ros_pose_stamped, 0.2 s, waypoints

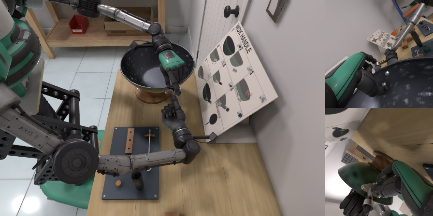R 515 -152 106, 4 83 56, -3 56 -83, 0, tips 16 36 124, 16 56 126, 7 45 63, -10 43 56, -22 42 51. L 515 -145 144, 4 -50 -87, -7 86 -50, 44, tips 15 -9 124, 15 -92 125, 6 -45 63, -10 -43 56, -22 -42 51. Base. Camera 341 -603 646, 17 60 -78, 96 -29 -1
right_pose: {position: {x: 0.5150, y: -0.1519, z: 0.1059}, orientation: {x: -0.469, y: 0.023, z: 0.003, w: 0.883}}
right_gripper: {position: 0.0000}
right_thumb: {thumb_x: 0.0158, thumb_y: 0.0360, thumb_z: 0.1243}
right_index: {index_x: 0.0164, index_y: 0.0560, index_z: 0.1258}
right_middle: {middle_x: 0.0067, middle_y: 0.0454, middle_z: 0.0625}
right_ring: {ring_x: -0.0100, ring_y: 0.0434, ring_z: 0.0556}
right_little: {little_x: -0.0218, little_y: 0.0417, little_z: 0.0508}
left_pose: {position: {x: 0.5154, y: -0.1451, z: 0.1440}, orientation: {x: -0.040, y: 0.965, z: -0.259, w: 0.011}}
left_gripper: {position: 0.0444}
left_thumb: {thumb_x: 0.0150, thumb_y: -0.0090, thumb_z: 0.1243}
left_index: {index_x: 0.0149, index_y: -0.0918, index_z: 0.1254}
left_middle: {middle_x: 0.0061, middle_y: -0.0450, middle_z: 0.0628}
left_ring: {ring_x: -0.0104, ring_y: -0.0426, ring_z: 0.0558}
left_little: {little_x: -0.0219, little_y: -0.0420, little_z: 0.0508}
base: {forward: 0.0000, left: 0.0000, turn_left: 0.000}

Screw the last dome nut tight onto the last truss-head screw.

right_pose: {position: {x: 0.5153, y: -0.1506, z: 0.1063}, orientation: {x: -0.469, y: 0.024, z: 0.003, w: 0.883}}
right_thumb: {thumb_x: 0.0170, thumb_y: 0.0473, thumb_z: 0.1209}
right_index: {index_x: 0.0182, index_y: 0.0440, index_z: 0.1215}
right_middle: {middle_x: 0.0067, middle_y: 0.0454, middle_z: 0.0624}
right_ring: {ring_x: -0.0101, ring_y: 0.0437, ring_z: 0.0553}
right_little: {little_x: -0.0214, little_y: 0.0417, little_z: 0.0508}
left_pose: {position: {x: 0.5154, y: -0.1455, z: 0.1430}, orientation: {x: -0.040, y: 0.965, z: -0.261, w: 0.010}}
left_gripper: {position: 0.0294}
left_thumb: {thumb_x: 0.0160, thumb_y: -0.0265, thumb_z: 0.1229}
left_index: {index_x: 0.0162, index_y: -0.0765, index_z: 0.1259}
left_middle: {middle_x: 0.0061, middle_y: -0.0443, middle_z: 0.0630}
left_ring: {ring_x: -0.0107, ring_y: -0.0429, ring_z: 0.0554}
left_little: {little_x: -0.0212, little_y: -0.0411, little_z: 0.0512}
